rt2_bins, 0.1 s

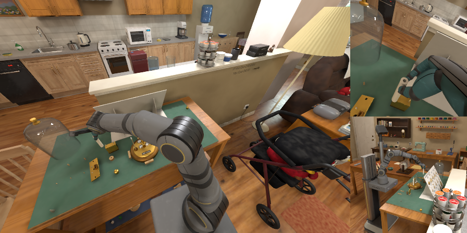R 483 358 199, -1 40 -92, 100 3 0, 3, tips 13 29 104, 14 52 105, 5 37 55. Base. Camera 17 129 659, 68 -27 -68, -37 -93 0

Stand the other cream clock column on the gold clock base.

0 125 111 133 128 127 129 255 128 128 128 128 128 128 128 128 127 128 128 128
